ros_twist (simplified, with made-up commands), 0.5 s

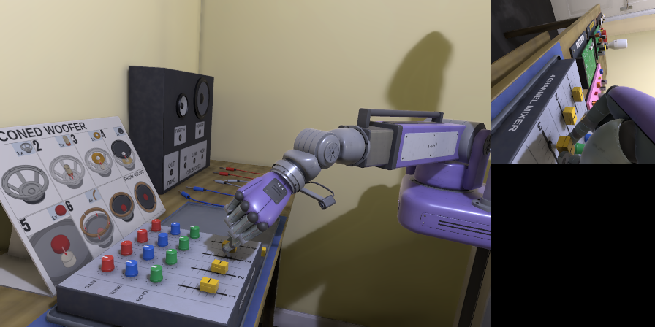R 403 614 77, 63 14 -76, -19 98 3, 0, tips 15 38 122, 16 61 122, 7 32 70, -8 29 64, -17 31 57. Camera 172 1071 332, 42 -88 -22, -89 -44 7

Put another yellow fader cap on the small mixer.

twist: {linear: {x: 0.001, y: 0.000, z: -0.015}, angular: {x: 0.00, y: 0.00, z: -0.02}}
gripper: {position: 0.000}
thumb: {thumb_x: 0.000, thumb_y: 0.000, thumb_z: 0.000}
index: {index_x: 0.000, index_y: 0.000, index_z: 0.000}
middle: {middle_x: 0.000, middle_y: 0.000, middle_z: 0.000}
ring: {ring_x: 0.000, ring_y: 0.000, ring_z: 0.000}
little: {little_x: 0.000, little_y: 0.000, little_z: 0.000}
